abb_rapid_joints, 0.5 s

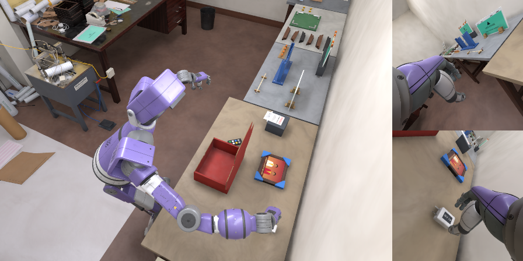R joints 86 38 -44 52 83 -63 -74, 677 -311 63, 30 -14 -94, 44 90 0, 54, tips 15 12 124, 24 81 125, 6 81 125, -10 40 66. L joints -10 44 53 130 27 -73 35, 346 554 144, 21 27 -94, -73 -60 -34, 42, tips 15 -18 124, 24 -75 125, 6 -75 125, -10 -40 66. Torso joints 438. Base. Camera 332 -761 1269, -2 64 -77, 100 4 1
T_ROB_R: MoveAbsJ [85.7,38.5,-43.7,51.7,82.8,-63.3,-73.5], vmax, fine, tool0;
T_ROB_R: g_MoveTo 54.1;
T_ROB_R: Set_thumb [15.1,12.2,124.4];
T_ROB_R: Set_index [23.9,81.3,125.4];
T_ROB_R: Set_middle [6.0,81.3,125.4];
T_ROB_R: Set_ring [-10.0,40.5,66.5];
T_ROB_L: MoveAbsJ [-10.3,44.1,53.1,130.1,27.1,-73.4,35.3], vmax, fine, tool0;
T_ROB_L: g_MoveTo 41.9;
T_ROB_L: Set_thumb [14.8,-18.2,124.3];
T_ROB_L: Set_index [23.8,-75.0,125.3];
T_ROB_L: Set_middle [6.1,-75.2,124.8];
T_ROB_L: Set_ring [-9.8,-40.4,66.2];
Set_torso [437.5];
Set_base [0.0,0.0,0.0];

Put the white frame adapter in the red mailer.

T_ROB_R: MoveAbsJ [83.1,36.1,-43.1,47.1,82.8,-60.0,-77.2], vmax, fine, tool0;
T_ROB_R: g_MoveTo 54.6;
T_ROB_R: Set_thumb [15.3,11.6,124.3];
T_ROB_R: Set_index [23.9,80.6,125.4];
T_ROB_R: Set_middle [6.1,81.2,125.3];
T_ROB_R: Set_ring [-9.9,40.5,66.6];
T_ROB_L: MoveAbsJ [-10.3,44.1,53.1,130.2,27.1,-73.4,35.3], vmax, fine, tool0;
T_ROB_L: g_MoveTo 42.2;
T_ROB_L: Set_thumb [14.6,-18.2,124.3];
T_ROB_L: Set_index [23.9,-74.9,125.3];
T_ROB_L: Set_ring [-9.8,-40.4,66.3];
Set_base [0.0,0.2,0.0];
